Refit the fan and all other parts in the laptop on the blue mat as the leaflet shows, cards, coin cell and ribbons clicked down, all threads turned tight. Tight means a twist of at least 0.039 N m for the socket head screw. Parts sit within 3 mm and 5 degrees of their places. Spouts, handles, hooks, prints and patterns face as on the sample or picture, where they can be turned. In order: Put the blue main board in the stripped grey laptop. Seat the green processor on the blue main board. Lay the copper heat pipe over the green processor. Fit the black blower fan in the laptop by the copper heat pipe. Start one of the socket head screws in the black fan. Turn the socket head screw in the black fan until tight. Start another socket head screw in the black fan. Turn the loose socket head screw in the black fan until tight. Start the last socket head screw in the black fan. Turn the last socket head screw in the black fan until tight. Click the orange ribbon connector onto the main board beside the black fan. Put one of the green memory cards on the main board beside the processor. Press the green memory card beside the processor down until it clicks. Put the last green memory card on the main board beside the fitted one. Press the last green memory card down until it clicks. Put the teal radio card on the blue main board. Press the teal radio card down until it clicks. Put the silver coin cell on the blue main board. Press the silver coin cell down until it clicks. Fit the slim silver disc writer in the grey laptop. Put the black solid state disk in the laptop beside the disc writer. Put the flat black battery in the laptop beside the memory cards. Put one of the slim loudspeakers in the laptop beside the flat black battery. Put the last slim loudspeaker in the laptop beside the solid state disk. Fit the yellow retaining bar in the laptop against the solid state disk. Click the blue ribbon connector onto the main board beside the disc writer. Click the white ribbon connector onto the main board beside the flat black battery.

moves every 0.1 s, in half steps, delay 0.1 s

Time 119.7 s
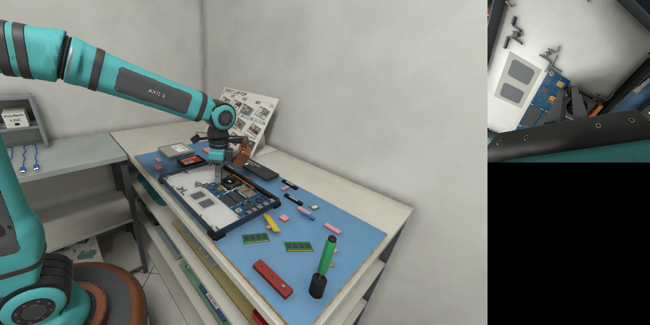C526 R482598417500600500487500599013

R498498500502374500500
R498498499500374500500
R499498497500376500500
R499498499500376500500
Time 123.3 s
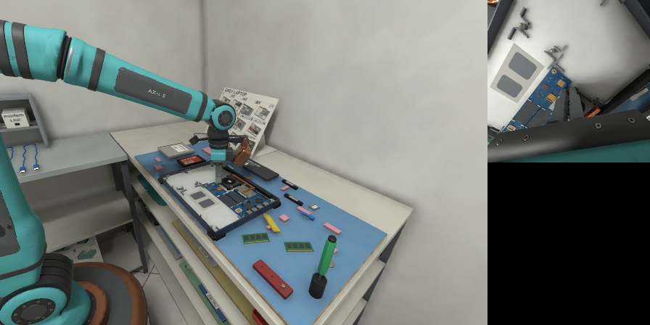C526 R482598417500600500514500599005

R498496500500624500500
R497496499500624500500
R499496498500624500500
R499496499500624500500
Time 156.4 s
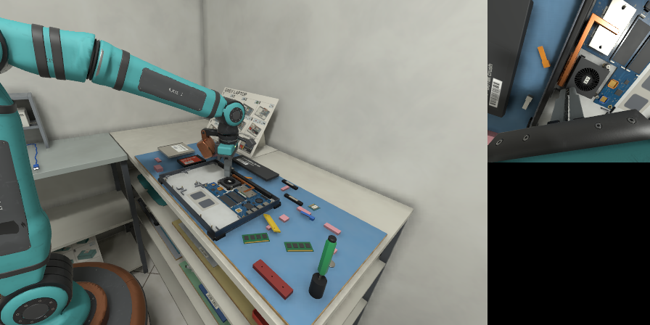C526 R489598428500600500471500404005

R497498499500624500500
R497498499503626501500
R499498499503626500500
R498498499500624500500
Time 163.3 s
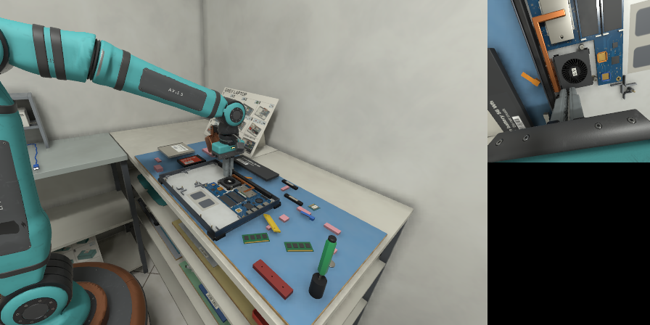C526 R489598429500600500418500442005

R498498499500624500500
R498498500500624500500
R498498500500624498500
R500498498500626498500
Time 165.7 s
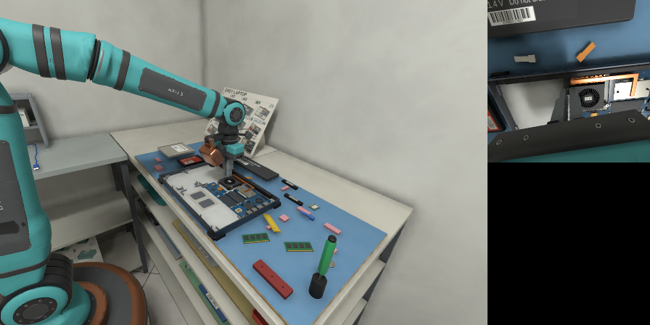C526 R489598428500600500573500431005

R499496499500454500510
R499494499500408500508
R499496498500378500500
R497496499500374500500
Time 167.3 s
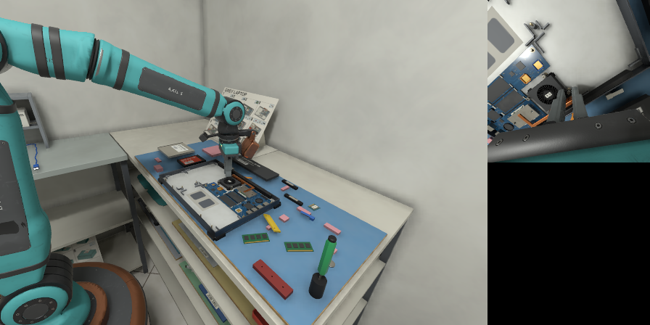C526 R489597429500600500462501593013

R498496499500374500500
R500498500501374501500
R499498498501376502500
R499498498500376500500
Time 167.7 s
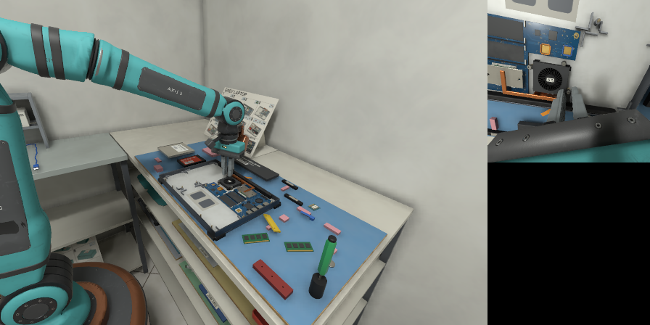C526 R489597429500600500407500536013

R500498498500376500500
R500498500500374500500
R500498500500374500500
R498498499500374500500
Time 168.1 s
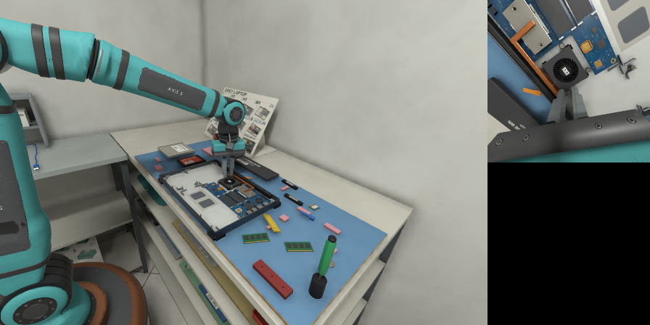C526 R490597429500600500415500448013

R497496498500376500500
R499498498500376500500
R499498498500376500500
R500500500500374500500
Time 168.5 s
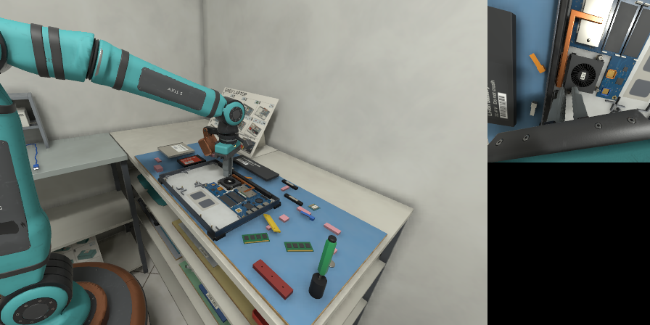C526 R489597428500600500469500405013

R498500500500396500500
R498502500500440500500
R499500498500502500487
R499500497500562500500
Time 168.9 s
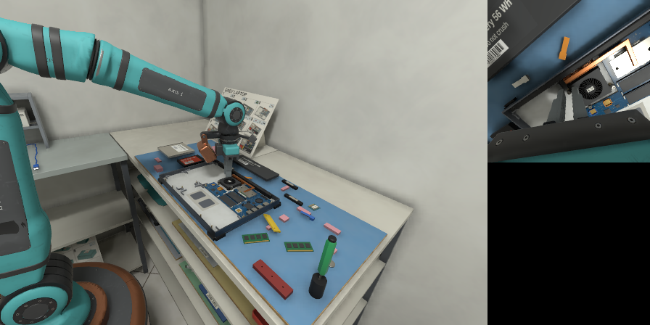C526 R489598429500600500534500406013

R498498499500602500500
R498498500500622500500
R498498500500626500500
R500498498500626500500
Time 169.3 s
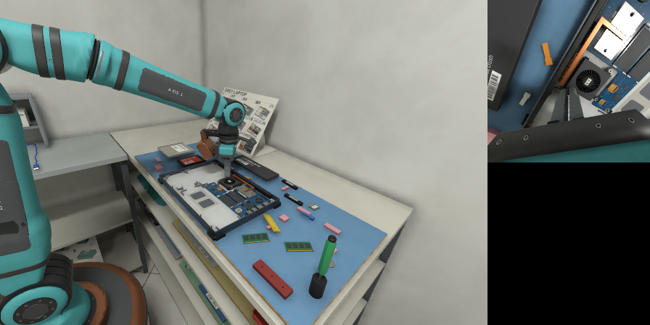C526 R489598429500600500481500402005

R499498498500624500500
R499498498500624500500
R499498499500624500500
R498498499500624500500
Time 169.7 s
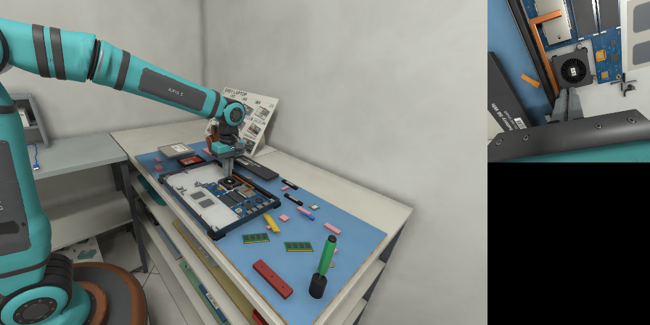C526 R489598429500600500416500446005

R498498499501624498500
R498500500500624498500
R498500500500626498500
R500500498500626500500
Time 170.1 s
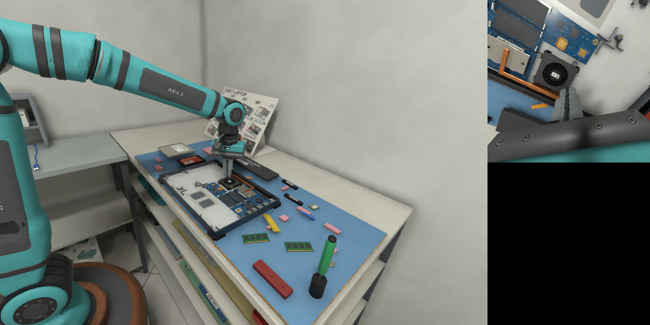C526 R489598429500600500403500524005

R499500498500624500500
R499500498500624500500
R498500499500624500500
R498500499500624500500
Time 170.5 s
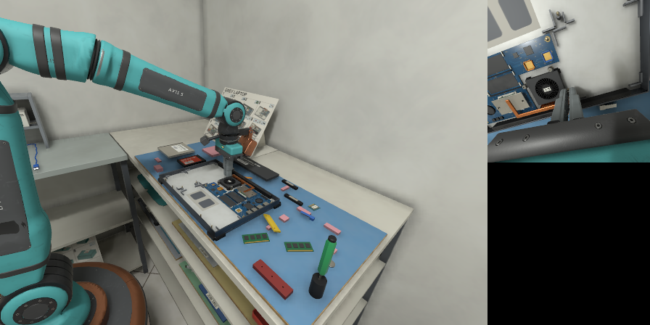C526 R489598429500600500451500587005

R498500499500624500500
R498500500498626500500
R498500498498626500500
R499500498500624500500
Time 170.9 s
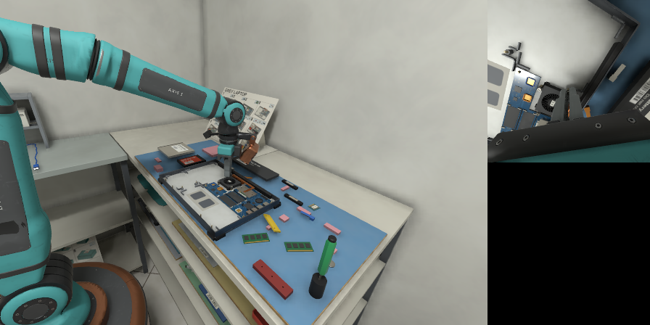C526 R489598429500600500529500596005

R499500498500624500500
R499500498500624500500
R498500499499624502500
R498500499500624500500
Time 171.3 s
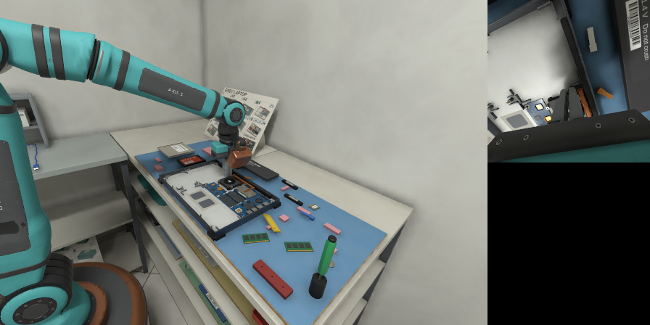C526 R489598429500600500590500544005

R498500499500626500500
R498500500500626500500
R498500500500622502500
R499500498501588502500
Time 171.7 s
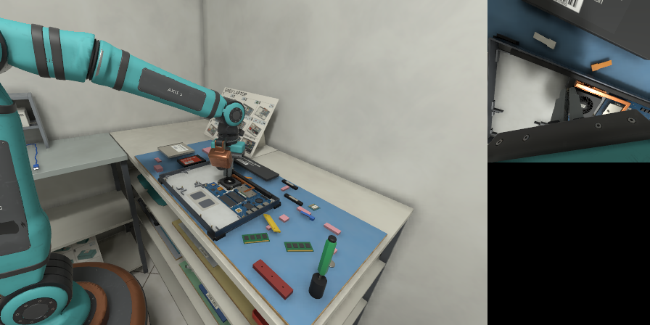C526 R489598428500600500594500465005

R499500498500544500500
R499500498500512500500
hold
hold
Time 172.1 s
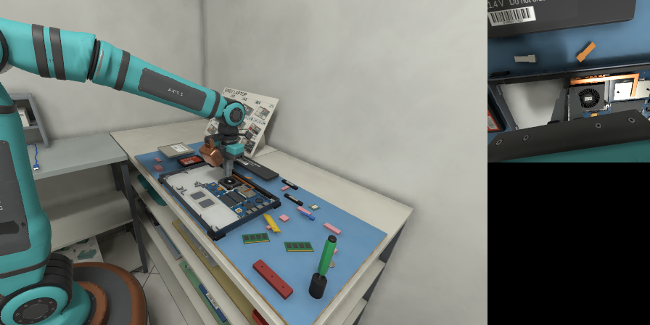C526 R489598429500600500573500432005

R499496499500454500510
R499494499500410500508
R499494498500380500500
R499494498500376500500
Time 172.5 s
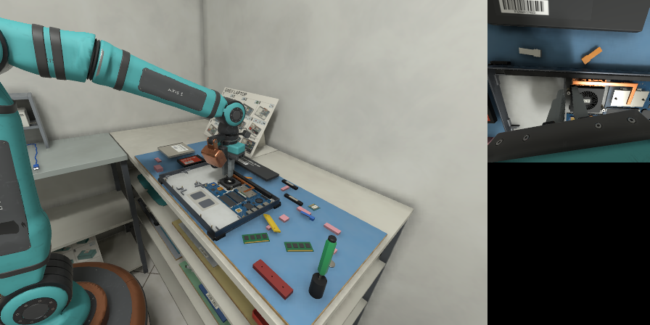C526 R489597428500600500592500461013

R498496501500378500500
R498498500500378500500
R498498500500378498500
R499498497501376498500
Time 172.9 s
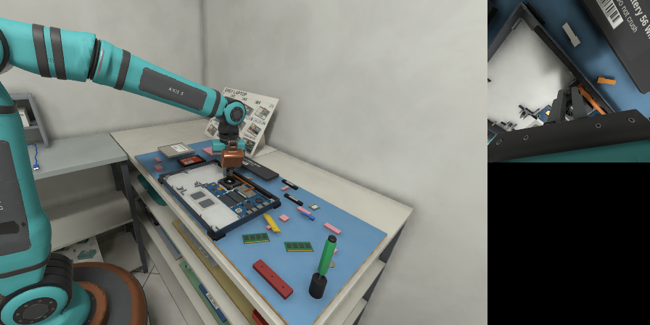C526 R489597429499600500595501530013

R498498499500376500500
R498498499500376500500
R500498500500378500500
R499496498502378499500
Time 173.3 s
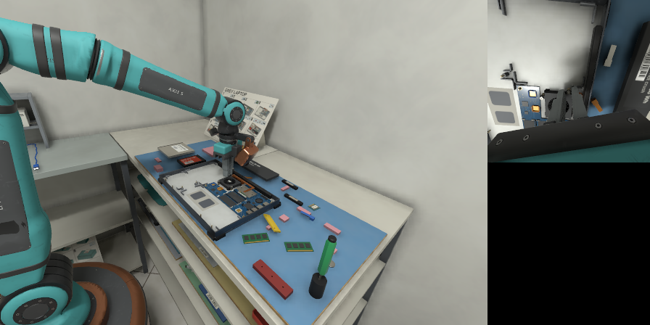C526 R489597429500600499544501590013

R499498498500378500500
R498498498500378500500
R498498500500376500500
R498496499502376501500
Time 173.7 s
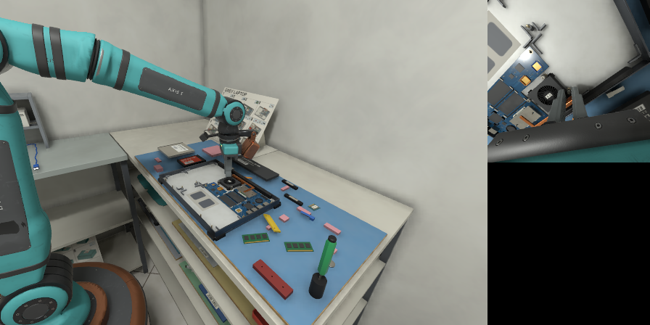C526 R489597429500600499458501591013

R498498499502378501500
R499498499500378500500
R499498498500378500500
R499498498500376500500
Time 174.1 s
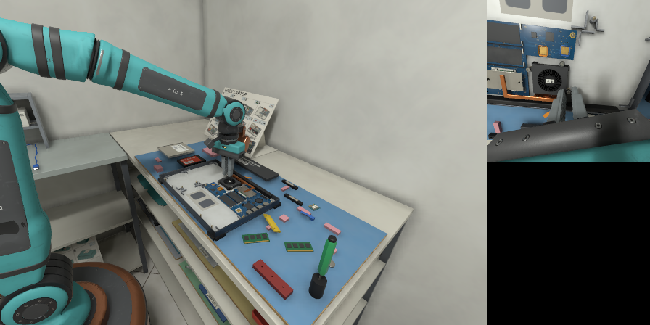C526 R489597429500600500409500542013

R500500498500384500500
R500502500500424500500
R498502500500474500487
R498500499500538500500
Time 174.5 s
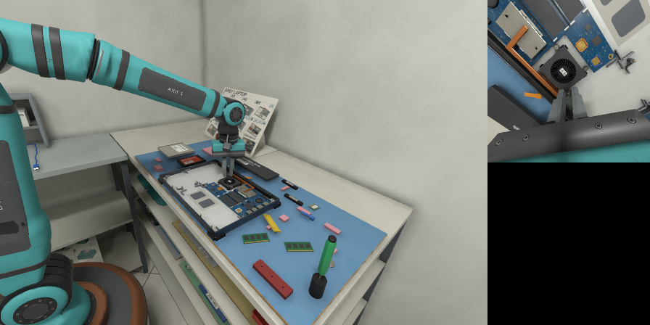C526 R489598428500600500404500473013

R498498499500586500500
R498498500502614500500
R498498498502620500500
R500498498500620500500
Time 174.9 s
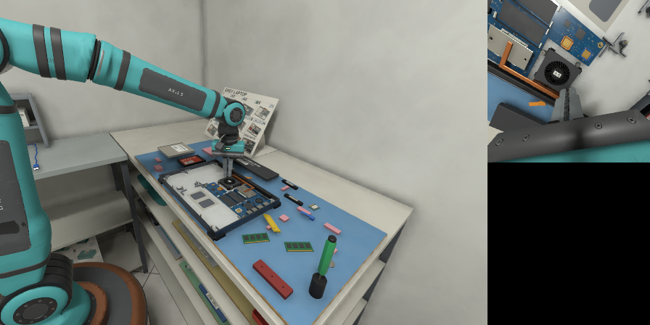C526 R489598429500600500403500524005

R499498498500620500500
R499498498500620500500
R499498499499620499500
R498498499498620499500
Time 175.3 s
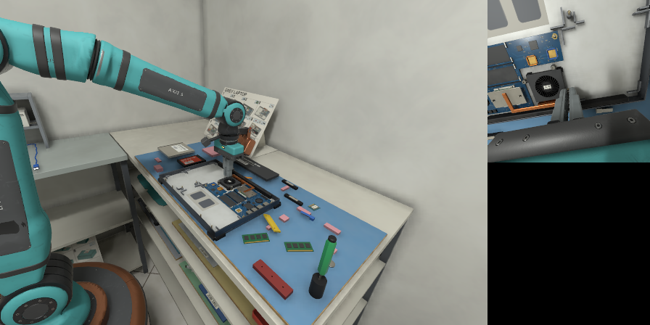C526 R489598429500600500440499580005

R498498499498620499500
R498498499500620500500
R498500500500620500500
R498500498500620500500
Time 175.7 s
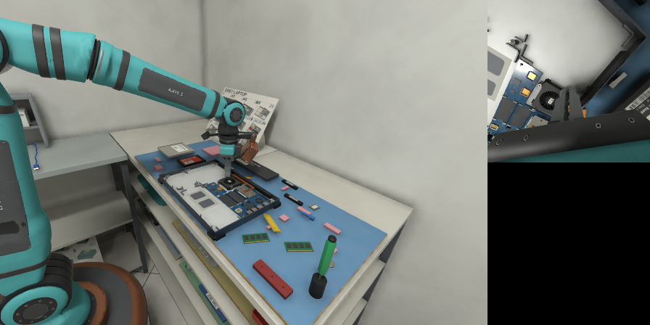C526 R489598429500600500514500599005

R497500499500614500500
R499500498500578500500
hold
hold
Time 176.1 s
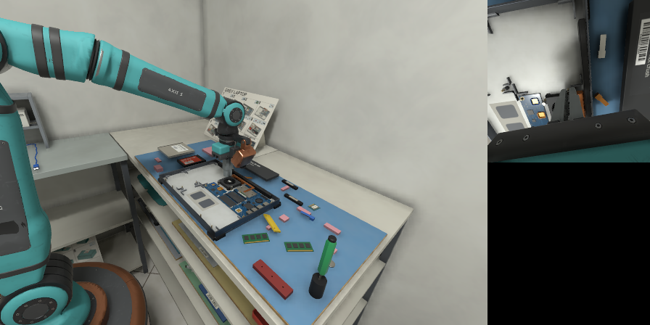C526 R489598428500600500574500567005

hold
R498500499500500500510
R498500499500500500505
R498500499
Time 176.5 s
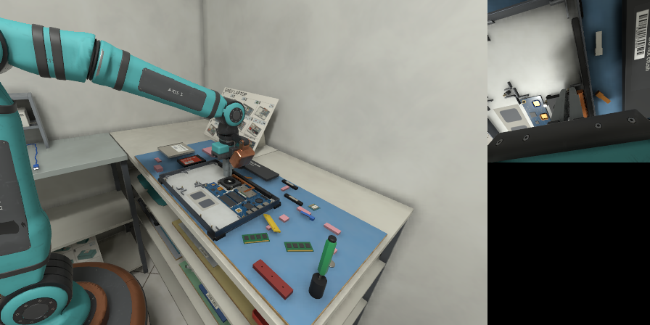C526 R489598428500600500577500564015

hold
R498496499
R498490499
R500482500500498500500
R513474503500486500500
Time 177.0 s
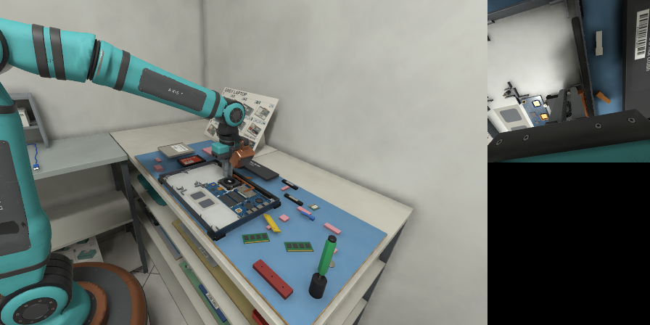C526 R489597428500600500577500564009

R530474505500468500508
R551482508500442500500
R566490510500424500500
R568498511500422500500
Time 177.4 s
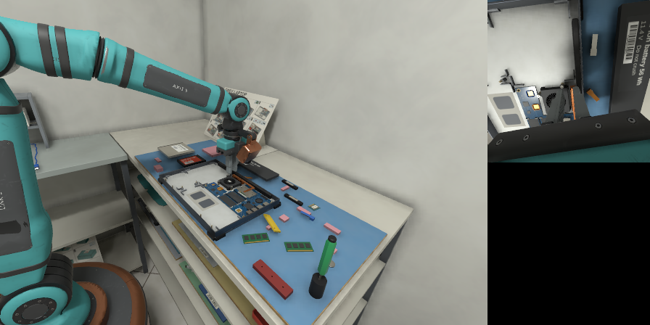C526 R495594429500600500563500578017

R562504509500434500500
R544510506500454500500
R528512503500474500500
R513512501
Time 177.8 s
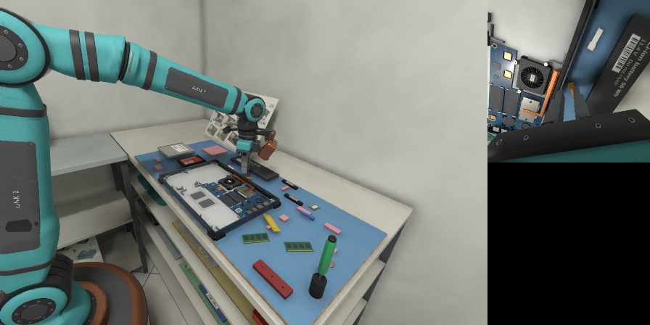C526 R506594432499600500524501597017

R504506499502496498500
hold
hold
R498498500
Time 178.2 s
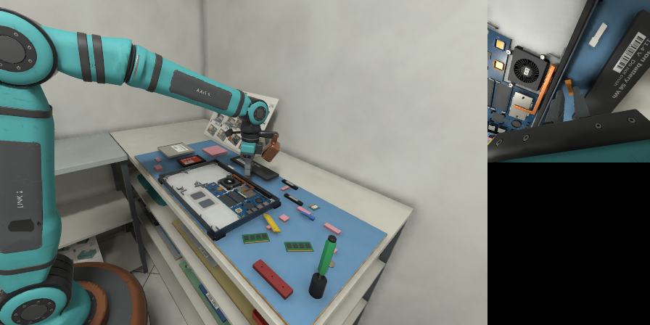C526 R508596432500600500519500598017

hold
hold
R498510500500500500504
R498522502
R498528502
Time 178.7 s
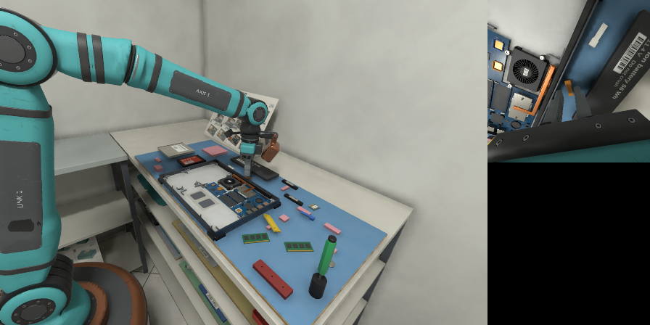C526 R508599432500600500519500598021

R500522502500498500500
R500512500
R500506498
R498502498
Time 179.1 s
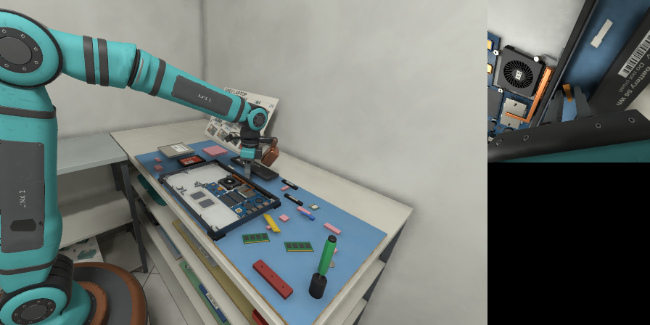C526 R508602432500600500518500598021

hold
hold
R500498498500500500478
hold
hold
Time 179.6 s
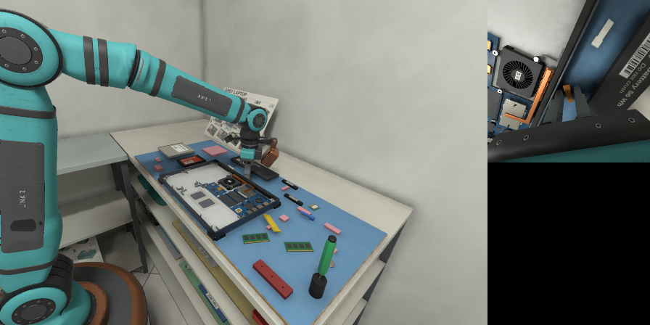C526 R508602432500600500518500598011

R498498500
hold
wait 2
R498490498
R498480498
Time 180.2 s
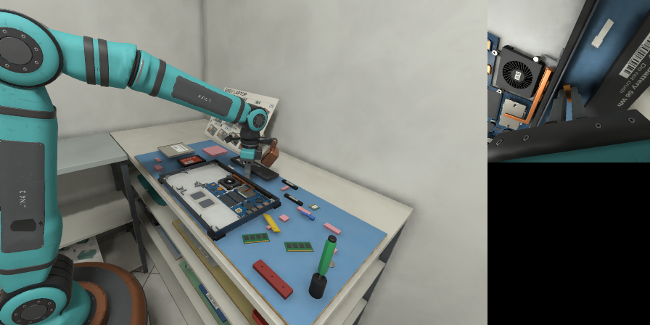C526 R508602432500600500518500598011

R500464500
R500456502
R503468506
R504488509
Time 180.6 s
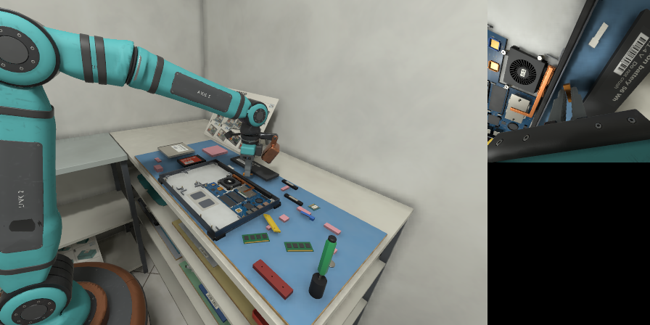C526 R508597433500600500518500598011

R503508508
R503516504
R500520500
R500522500
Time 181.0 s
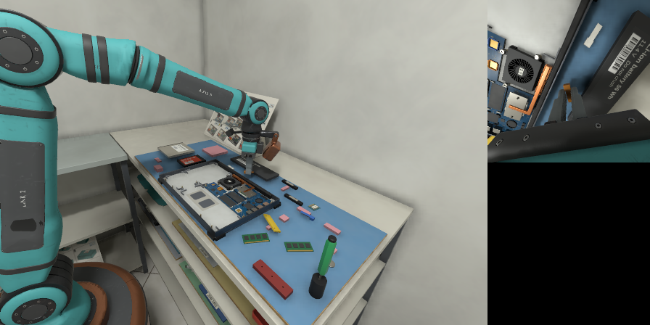C526 R509597434500600500518500598011

R498520500
R498516498
R498508498
R500504498
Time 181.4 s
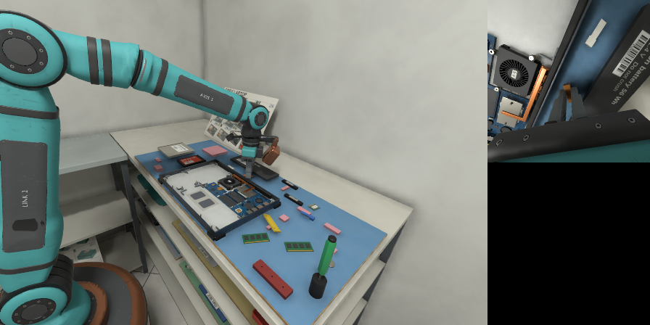C526 R509602434500600500518500598011

hold
R498498500500500500510
R498498500500500500507
hold
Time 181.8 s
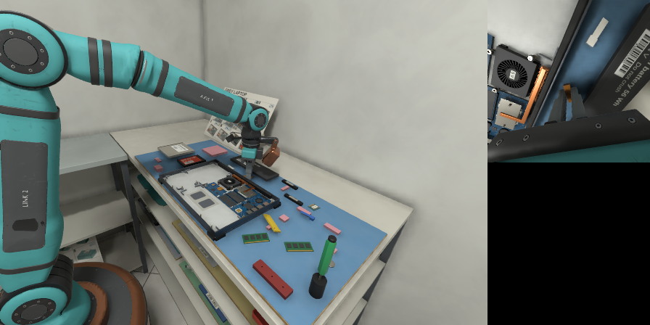C526 R509602434500600500518500598021

hold
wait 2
R494484499
R490472500500500500503
R488468500
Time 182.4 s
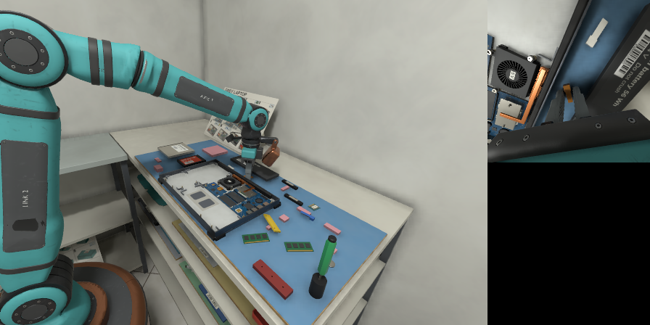C526 R509601434500600500518500598018

R490476500
R492484501
R494490501
hold
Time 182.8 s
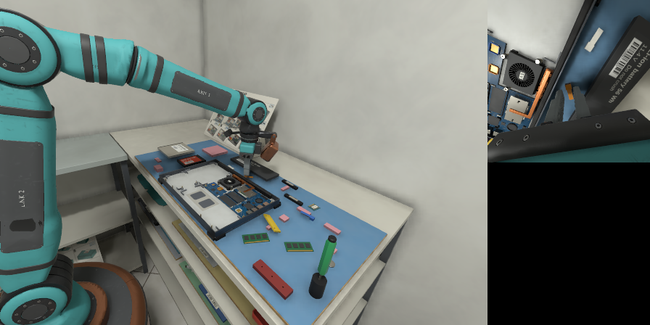C526 R507597434500600500518500598021

R498496498
hold
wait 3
R500510498
R500522498
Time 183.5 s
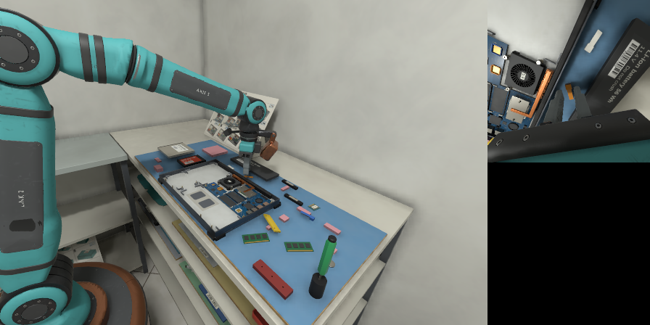C526 R507597434500600500518500598021

R500526498
R498520500
R498512500
R498506500
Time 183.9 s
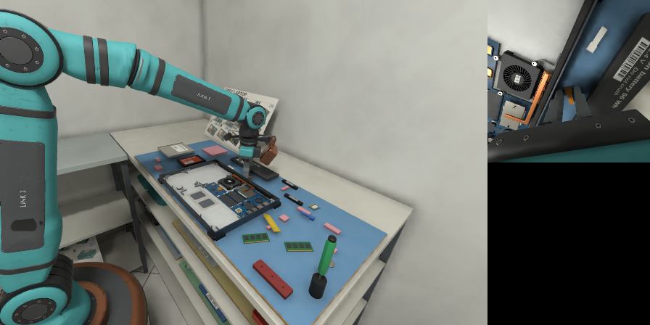C526 R507601434500600500518500598021

hold
hold
R500498498500500500479
hold
